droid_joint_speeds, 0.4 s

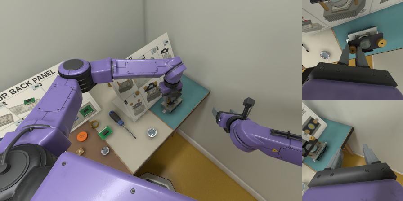R joints 112 60 45 135 3 66 79, 500 -187 143, 76 10 -64, 13 -99 0, 62. L joints 83 26 87 88 53 101 70, 519 62 101, 0 0 -100, 61 -79 0, 22. Torso joints 819. Base. Head 18 56. Camera 118 22 673, 53 17 -83, 31 -95 0

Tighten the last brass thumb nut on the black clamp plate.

[0.00, 0.00, 0.00, 0.00, 0.00, 0.00, 0.00, 0.34, 0.19, -0.03, -0.24, 0.00, 0.26, -0.20, -1.99, 0.87, 0.000, 0.000, 0.000, 0.000, 0.00, 0.00]
